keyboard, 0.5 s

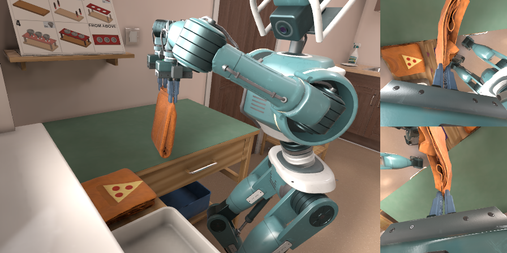R -89 241 927, 1 100 -1, -94 0 -33, 7. L -41 241 790, -1 100 0, 95 1 32, 5. Base. Camera 516, 3 39 92, 100 -7 0

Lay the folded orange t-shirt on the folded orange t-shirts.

R> x1 L> x1 B 0 0 14.6
